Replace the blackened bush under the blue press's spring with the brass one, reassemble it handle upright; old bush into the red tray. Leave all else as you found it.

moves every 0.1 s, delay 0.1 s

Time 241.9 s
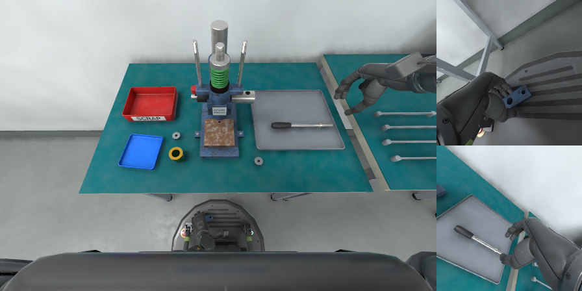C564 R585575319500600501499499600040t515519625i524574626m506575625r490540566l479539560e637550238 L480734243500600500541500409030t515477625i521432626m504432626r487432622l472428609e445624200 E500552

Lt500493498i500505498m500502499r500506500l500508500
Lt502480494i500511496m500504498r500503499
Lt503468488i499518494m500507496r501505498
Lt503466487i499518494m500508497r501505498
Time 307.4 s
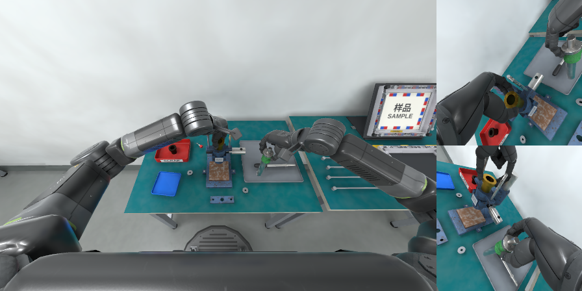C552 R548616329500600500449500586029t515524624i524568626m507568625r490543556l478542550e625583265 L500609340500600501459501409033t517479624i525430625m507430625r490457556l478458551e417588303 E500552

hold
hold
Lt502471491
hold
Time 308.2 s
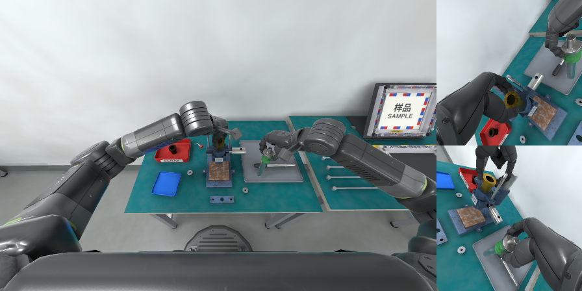C552 R548616329500600500449500586029t515524624i524568626m507568625r490543556l478542550e625583265 L500609340500600501459501409033t517478624i525430625m507430625r490457556l478458551e417588303 E500552

L498498499499511498500
L498498499500518499500
L499500499500515500500
L499502499t499471491
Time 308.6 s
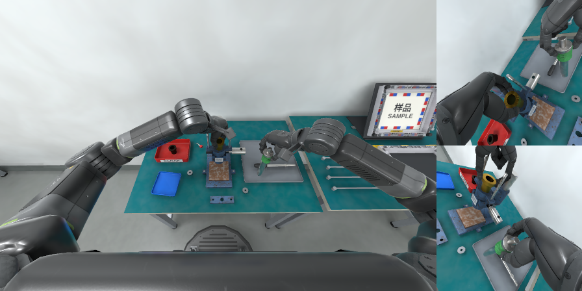C552 R548616329500600500449500586029t515524624i524568626m507568625r490543556l478542550e625583265 L500609340502600500444501417033t519479624i524430625m507431625r490457556l478458551e413587301 E500552

hold
L499502498
L499502499
L499501499
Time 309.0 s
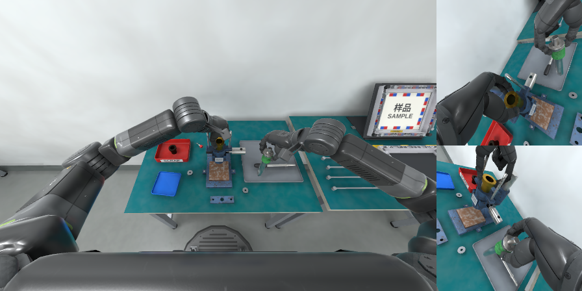C552 R548616329500600500449500586029t515524624i524568626m507568625r490543556l478542550e625583265 L500610340502600500442501418033t517479624i524430625m507430625r490457556l478458551e413588301 E500552

hold
hold
hold
L499497498
hold
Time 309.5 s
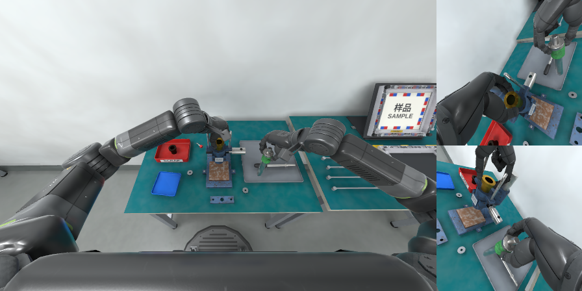C552 R548616329500600500449500586029t515524624i524568626m507568625r490543556l478542550e625583265 L500610340502600499442500418033t516478624i525430625m507430625r490457556l478458551e413588301 E500552

hold
hold
L500503498501500502500
L500506498503500503500
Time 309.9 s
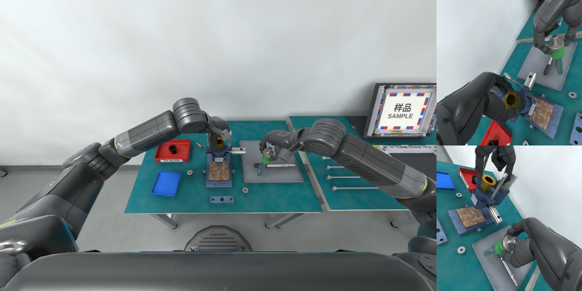C552 R548616329500600500449500586029t515524624i524568626m507568625r490543556l478542550e625583265 L500610340501600500442500418033t516478624i525430625m507430625r490457556l478458551e413588301 E500552

L500505498
L499501499501500501500
hold
hold
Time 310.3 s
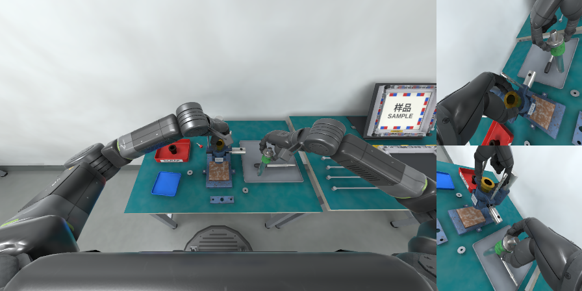C552 R548616329500600500449500586029t515524624i524568626m507568625r490543556l478542550e625583265 L501612340498600502442501418033t516478624i525430625m507430625r490457556l478458551e414588301 E500552

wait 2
L499499499
Rt504529490
hold
L498499499
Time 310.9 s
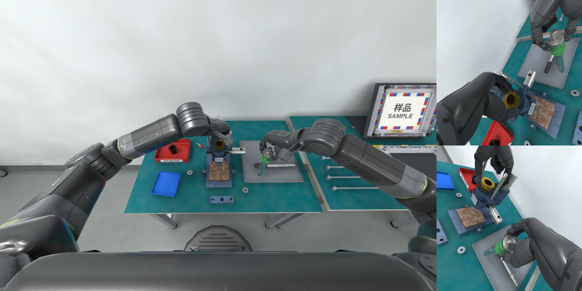C552 R548616329500600500449500586029t516524624i524568626m507568625r490543556l478542550e625583265 L501612340498600502442501418033t516478624i525430625m507430625r490457556l478458551e414588301 E500552

hold
hold
L499503499501500500500
L499507499
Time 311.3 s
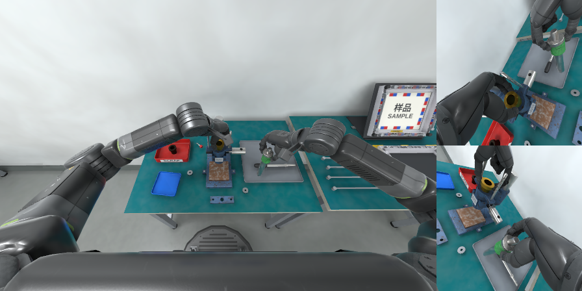C552 R548616329500600500449500586029t517524624i524568626m507567625r490543556l478542550e625583265 L500613340498600502442501418033t516478624i525430625m507430625r490457556l478458551e413589301 E500552

L499509499501500499500
L498508499
Rt501530490 L498504499501500500500
L499500499
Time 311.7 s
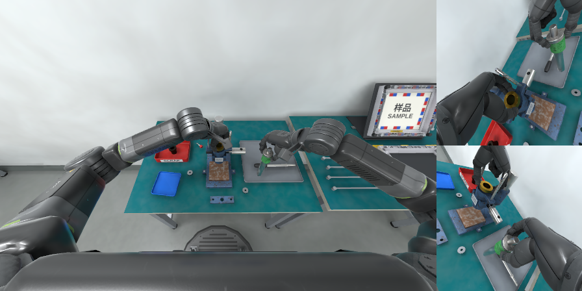C552 R548616329500600500449500586029t517524624i524568626m507567625r490543556l478542550e625583265 L501616340499600503442502419033t516478624i525430625m507430625r490457556l478458551e413591299 E500552

L499500499
hold
hold
Lt502478495i498510498m499511497
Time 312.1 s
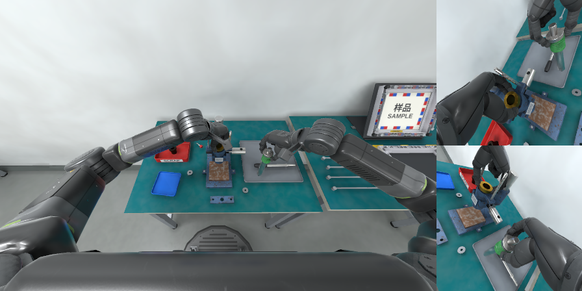C552 R548616329500600500449500586029t516524624i524568626m507568625r490543556l478542550e625583265 L501616340499600504442502419033t516478624i525430625m507430625r490457556l478458551e413591299 E500552

Lt501492499i499503499m500504499
Lt500501500i500499500m500499500
Lt500501500i500499500
Lt500501500i500498500m500498500
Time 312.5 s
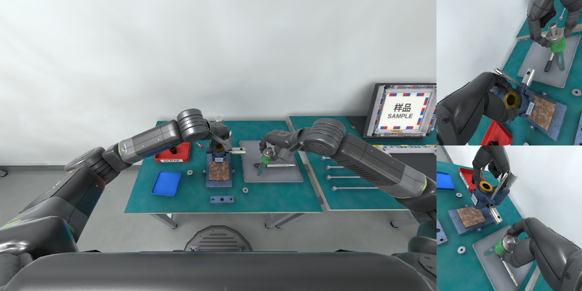C552 R548616329500600500449500586029t516524624i524568626m507567625r490543556l478542550e625583265 L500616340499600504442502419036t516481625i525429625m506430625r490457556l478458551e413591299 E500552

Lt500501499i500498500m500497500
Lt500504499i500494500m500493500r500501501l500501501
Lt499505499i500494500m500491500r500501502
Lt499503500i499496500r500502506l501502505
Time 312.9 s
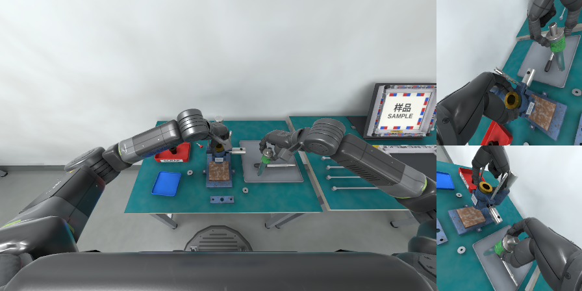C552 R548616329500600500449500586029t516524624i524568626m507567625r490543556l478542550e625583265 L500617340499600503442502418044t516484624i525425625m507425625r490457556l478459551e413591299 E500552

Lm500498500r500501504l501501504
Lr500503504
Lt500499500m500501500r500501505l501501503
hold
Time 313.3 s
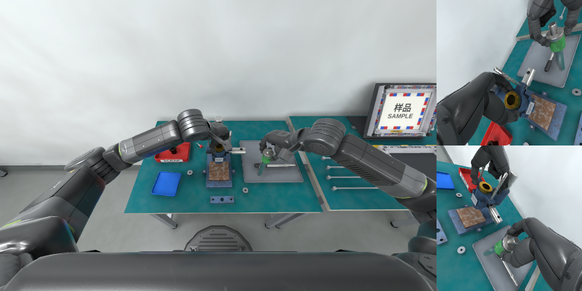C552 R548616329500600500449500586029t516524624i524568626m507567625r490543556l478542550e625583265 L500617340499600503442502418049t515486624i524422625m507421625r490460562l479460556e413591299 E500552

Lr500499503l500501502
Ll500500502
hold
hold
L499487498499502499500
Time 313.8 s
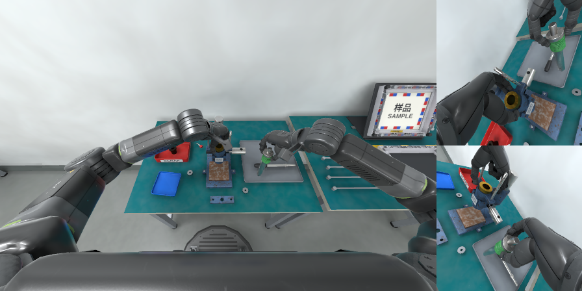C552 R548616329500600500449500586029t516524624i524568626m507567625r490543556l478542550e625583265 L500617340499600503442502418048t515485624i524422625m507421625r490460566l479461559e413591299 E500552

L498476498498504499500e498485508
L498470498498505499500
L499473499498505500500
L499482499
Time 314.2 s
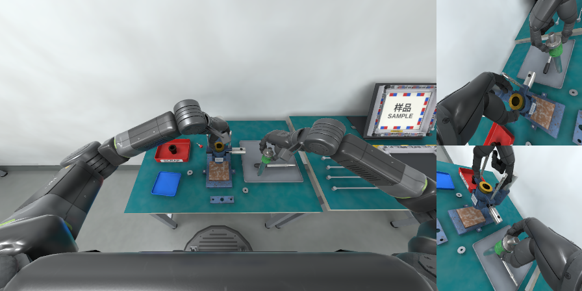C552 R548616329500600500449500586029t516524624i524568626m507567625r490543556l478542550e625583265 L500608340500600501438501422048t515485624i524422625m507421625r490460566l479461559e413585302 E500552

L499492499
L499498498
hold
R497493498 L499497499
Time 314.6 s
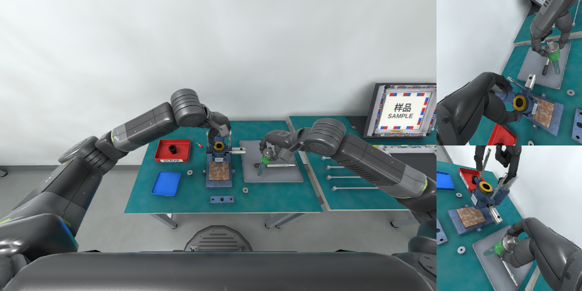C552 R548616329500600500449500586029t516524624i524568626m507567625r490543556l478542550e625583265 L500605340500600500437500423048t515485624i524422625m507421625r490460566l479461559e413584303 E500552

R491476494 L499484499
R484457490 L498470499
R480446488 L495465494
R478446488500499500500 L490470487
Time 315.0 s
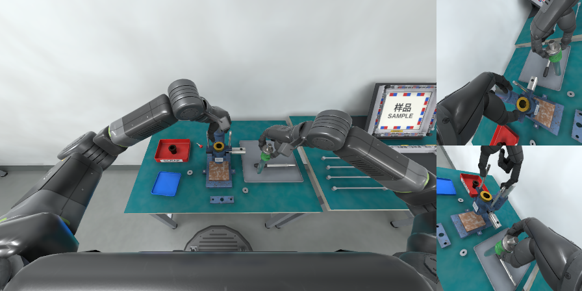C552 R543603326500600500449500586029t515524624i524568626m507567625r490543556l478542550e622581272 L500595339500600500437500423048t515485624i524422625m507421625r490460566l479461559e413579305 E500552

R474448491500498500500 L479480478
R470451495500497500500 L469490472
R465455499500495501500 L462497469
R462458501499493501500t501530490m499486495 L459499471500497499500
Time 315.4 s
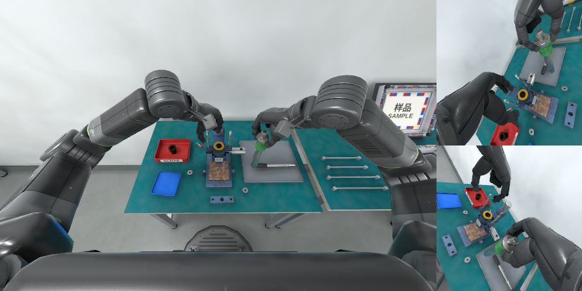C552 R532584324499600500445499584029t515524624i524568626m507567625r490543556l478542550e611576290 L489590329500600501437500423048t515485624i524422625m507421625r490460566l479461559e404578301 E500552

R459460504499492501500 L455500480499483499500
R459463506500492501500e464473536 L453503493498469497500
R460469511500494501500e470469529 L459511505495466487500
R465477515500496501500e472476522 L470521513494473476500
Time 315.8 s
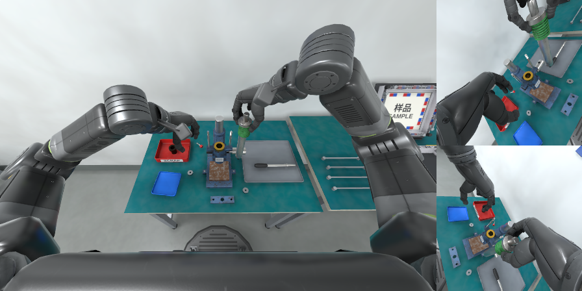C552 R516570327499600499437500577029t514524624i524568626m506568626r490543556l478542550e597566305 L472592325509600499466502406048t515485624i524422625m507421625r490460566l479461559e390579288 E500552

R469487520e473487517 L482532519493483466500
R473494523501499500500 L490538521493489460500e468519433
R479498523 L494541522494492456500
R485499519 L496541523495492454500
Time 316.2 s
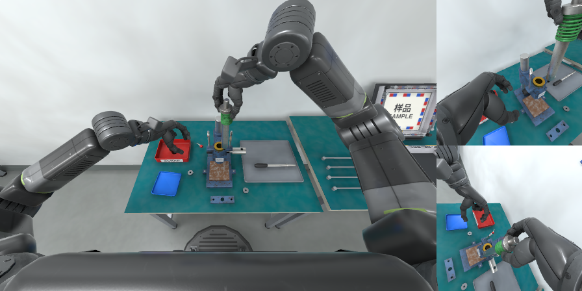C552 R504567336499600499435500576029t514524624i524568626m506568626r490543556l478542550e587562311 L469607333559581495487503401048t515485624i524422625m507421625r490460566l479461559e378587263 E500552

R492500512 L497541522496492456500
R498499505 L499537520496493462500e516535477
L501533518497493468500e534553479
L508531512498494476500e545558480
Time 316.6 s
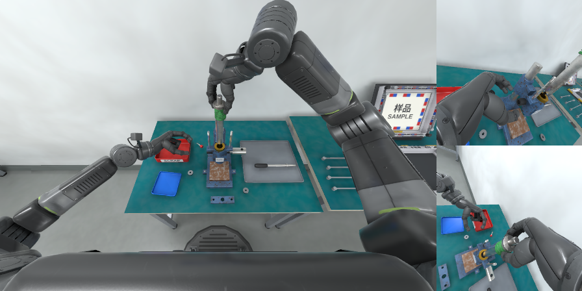C552 R502568340499600499435500576029t514524624i524568626m506568626r490543556l478542550e585562311 L469621342593537498498501400048t515485624i524422625m507421625r490460566l479461559e384602251 E500552

Rt504530490m500485494 L517529505498496486500e542545487
L518519502499499494500e529526496
L511508500500500498500e513510500
Le502501500
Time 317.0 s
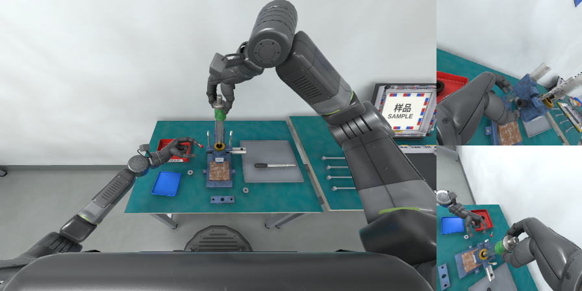C552 R502568340498600499435499576029t515524624i524568626m506568626r490543556l478542550e584562312 L474629344597524501501500400048t515485624i524422625m507421625r490460566l479461559e396615248 E500552

hold
hold
hold
hold
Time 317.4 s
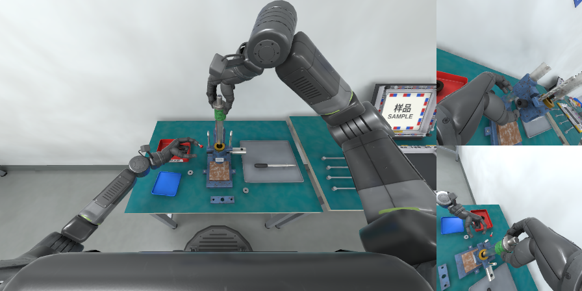C552 R502568340499600499435499576029t515524624i524568626m506568626r490543556l478542550e584562312 L474629344597524501501500400048t515485624i524422625m507421625r490460566l479461559e396615248 E500552

R503497499 L502498499
L503498499
hold
R501496498
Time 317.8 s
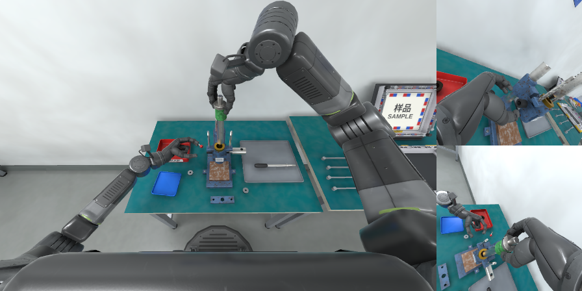C552 R502569340499600499435499576029t515524624i524568626m506568626r490543556l478542550e585563311 L475629344597525501501500400048t515485624i524422625m507421625r490460566l479461559e396615248 E500552

hold
hold
hold
hold
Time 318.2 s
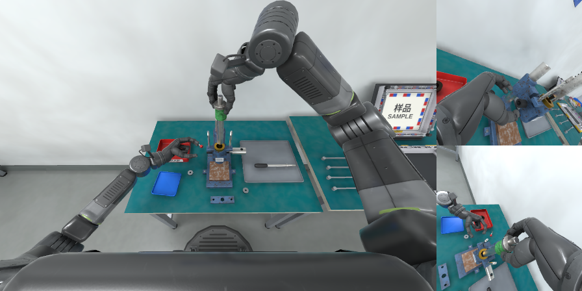C552 R502568340499600499435499576029t515524624i524568626m506568626r490543556l478542550e585562311 L475629344597524501501500400048t515485624i524422625m507421625r490460566l479461559e396615248 E500552

hold
R500499498
R499502498 L500499499
R499504498
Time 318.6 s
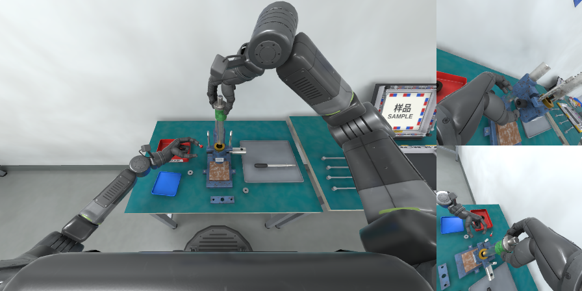C552 R502569340499600499435500576029t515524624i524568626m506568626r490543556l478542550e585563311 L475629344597524501501500400048t515485624i524422625m507421625r490460566l479461559e396615248 E500552

R499503499
R499500499
hold
hold
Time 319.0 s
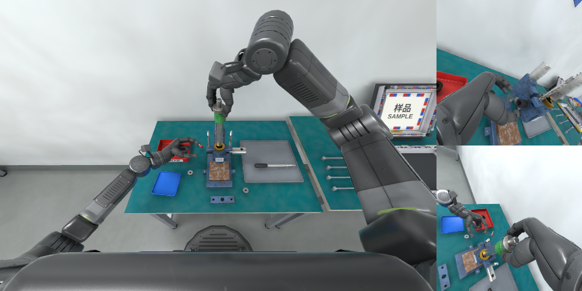C552 R501571340499600499435500576029t515524624i524568626m506568626r490543556l478542550e584564311 L474629344597524501501500400048t515485624i524422625m507421625r490460566l479461559e396615248 E500552

hold
R501499499
R501503499
R501506499
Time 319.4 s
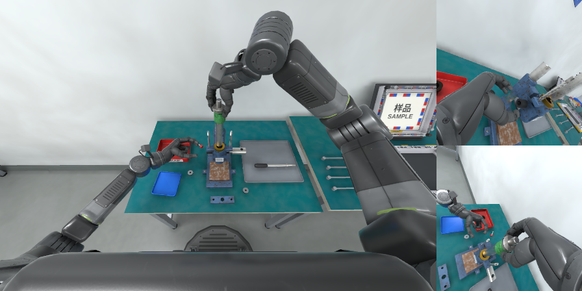C552 R501572340499600499435499576029t515524624i524568626m506568626r490543556l478542550e585565311 L474629344597524501501500400048t515485624i524422625m507421625r490460566l479461559e396615248 E500552

R501506498
R501506498
R501505498
R501502499
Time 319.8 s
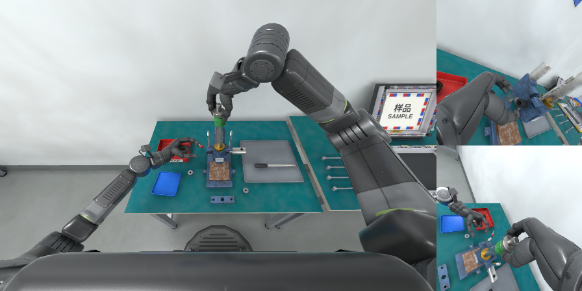C552 R501576339499600499435500576029t515524624i524568626m506568626r490543556l478542550e585567310 L474629344597524501501500400048t515485624i524422625m507421625r490460566l479461559e396615248 E500552

hold
R501497499
hold
R501498498
R502504499500500501500
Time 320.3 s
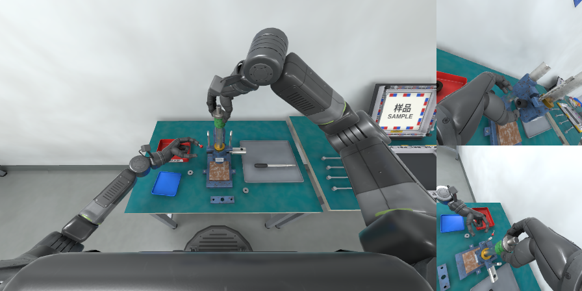C552 R501577340499600499435499576029t515524624i524568626m506568626r490543556l478542550e586568310 L474629344597524501501500400048t515485624i524422625m507421625r490460566l479461559e396615248 E500552

R503511499500500502500
R504518499
R503521499500500501500
R502524499
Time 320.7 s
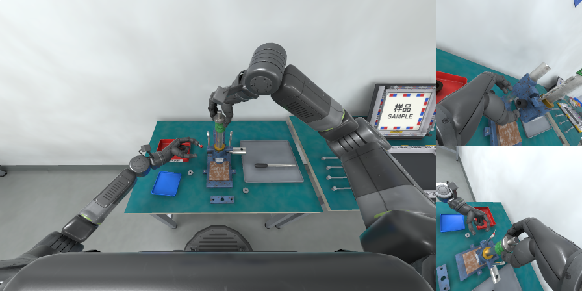C552 R502585340497600499435499576029t515524624i524568626m506568626r490543556l478542550e588573307 L474629344597525501501500400048t515485624i524422625m507421625r490460566l479461559e396615248 E500552

R501526499
R500528498
R500527498
R501526498
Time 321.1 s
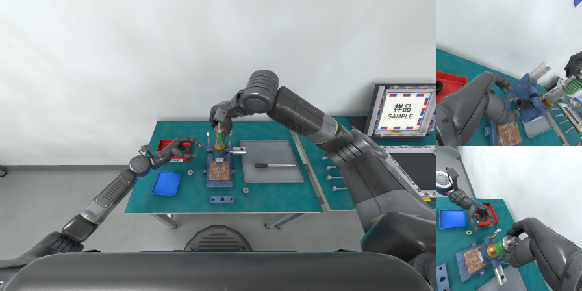C552 R502597340497600499435499576029t515524624i524568626m506568626r490543556l478542550e590580304 L474629344597524501501500400048t515485624i524422625m507421625r490460566l479461559e396615248 E500552

R501524499
R501517499
R501510499
R501502499
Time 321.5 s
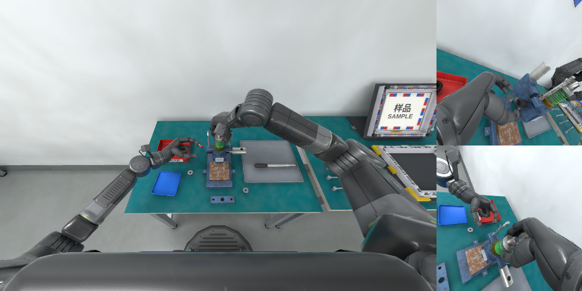C552 R502606340497600499435499576029t515524624i524568626m506568626r490543556l478542550e591585301 L474629344597525501501500400048t515485624i524422625m507421625r490460566l479461559e396615248 E500552

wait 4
R500496499
hold
hold
hold
R500498499t501516496i499491498m501492497
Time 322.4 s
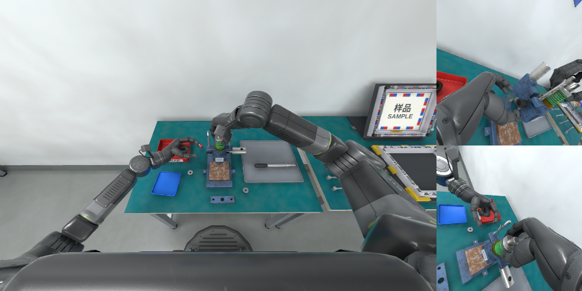C552 R502606340497600499435499576029t515524624i524568626m506568626r490543556l478542550e591585301 L474629344597524501501500400048t515485624i524422625m507421625r490460566l479461559e396615248 E500552

Rt500499500i500499500m500499500
Ri500501500m500501500
Rt500499500i500502500m499502500
R501499498t500499500i500502500m500502500
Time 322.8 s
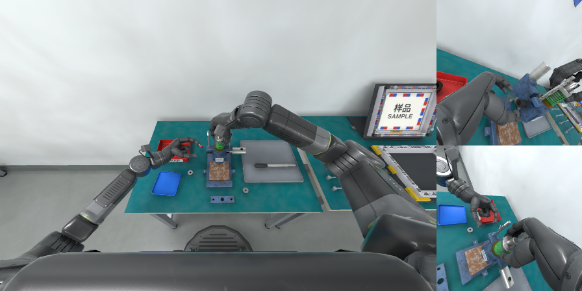C552 R502606340496600499435498576033t515522625i524570626m506569626r490543556l478542550e591585301 L474629344597524501501500400048t515485624i524422625m507421625r490460566l479461559e396615249 E500552

Rt500498500i500503500m500503500
Rt500493499i499507499m500507499r500498504l500499503
Rt500492499i500508499m500509499
Rt501495500r500498507l501498506
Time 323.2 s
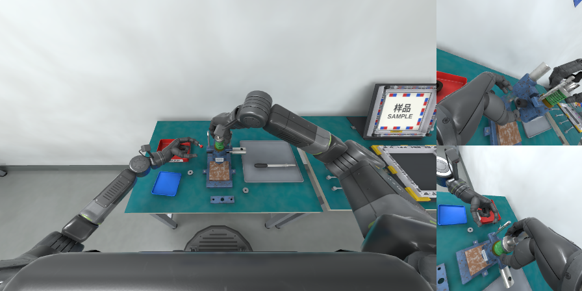C552 R502606340496600499435498576046t514516624i523577625m506576625r490542559l478541553e591585301 L474629344597524501501500400048t515485624i524422625m507421625r490460566l479461559e396615249 E500552

Rm501503500r500500504l500499503
Rr500500504l501498503
Rl501499503
Rr500500502
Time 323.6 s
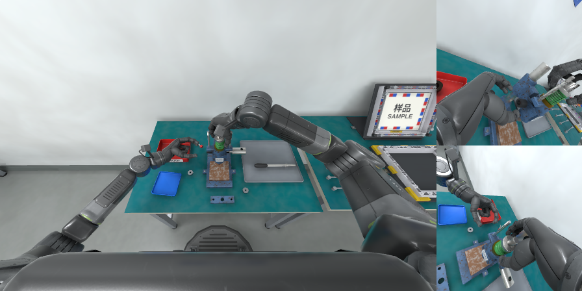C552 R502606340497600499435498576051t515514624i524579625m506579625r490541564l479539557e591585301 L474629344597524501501500400048t515485624i524422625m507421625r490460566l479461559e396615249 E500552

Rr500500502
Rr500499501l500500501
Rr500499501
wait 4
R501500500
hold
hold
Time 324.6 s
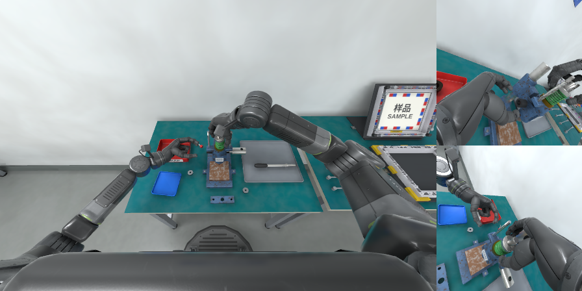C552 R502606340497600499435498576051t515514625i524579625m506579625r490540566l479539559e591585301 L474629344597524501501500400048t515485624i524422625m507421625r490460566l479461559e396615249 E500552

hold
R500483499
R500467499
R499458499
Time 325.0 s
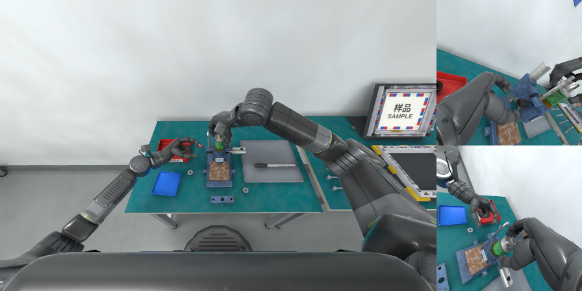C552 R502600340496600499435498576050t515514625i524579625m506579625r490540566l479539559e590582303 L474629344597525501501500400048t515485624i524422625m507421625r490460566l479461559e396615249 E500552

R503461498500501500500
R523474493500509499500e514484500
R545490487500517499500e532491486
R558499484500521498500
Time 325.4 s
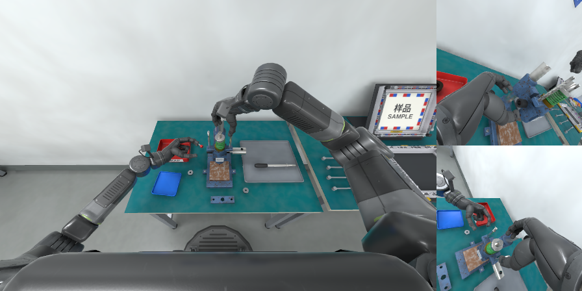C552 R511589338497600500445499583050t515514625i524579625m506579625r490540566l479539559e596576303 L475629344597524501501500400048t515485624i524422625m507421625r490460566l479461559e396615248 E500552

R559500484499522499500
R553506489496522505500
R546514495493521513500
R535526503488519525500
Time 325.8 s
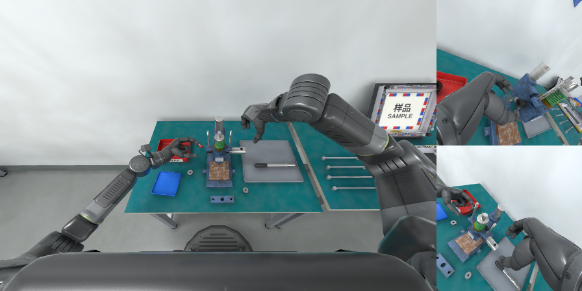C552 R532592333489599497473500596050t515514625i524579625m506579625r490540566l479539559e612577289 L474629344597525501501500400048t515485624i524422625m507421625r490460566l479461559e395615249 E500552

R527536509484518537500
R522544513483517544500
R520546514483517546500
R518548514482518547500
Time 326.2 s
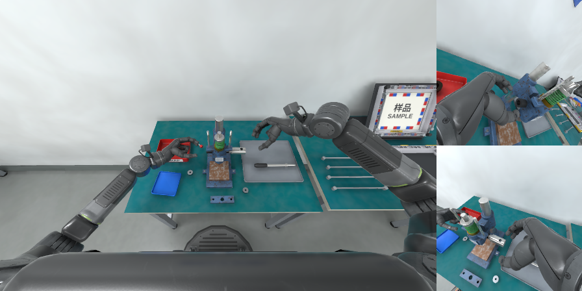C552 R539608337435574484493515599050t515514625i524579625m506579625r490540566l479539559e624586264 L474629344597525501501500400048t515485624i524422625m507421625r490460566l479461559e395615249 E500552

R516549515482518548500
R515550515483518547500
R510547513485517543500
R496539507489512529500
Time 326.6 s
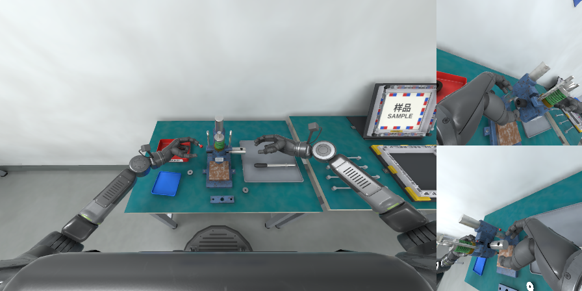C552 R544626344401515494499537593050t515514625i524579625m506579625r490540566l479539559e617603250 L474629344597525501501500400048t515485624i524422625m507421625r490460566l479461559e395614249 E500552

R482528503494507516500
R483513501498503506500
hold
R499500500
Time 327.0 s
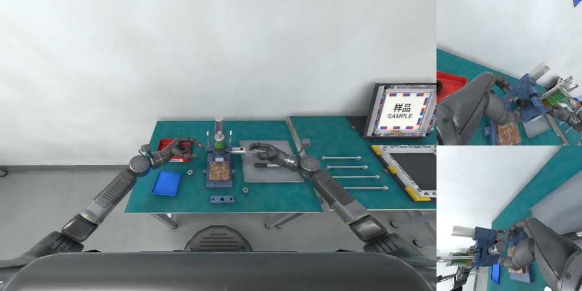C552 R539633345400500500500542591050t515514625i524579625m506579625r490540566l479539559e609612248 L474629344597525501501500400048t515485624i524422625m507421625r490460566l479461559e395614249 E500552

hold
R499499500 L502500500t500497500i500502500m500502500
R493499500499500500500 L509502500t500495500i500505500m500504500
R487499500498500500500 L517504500m500504500
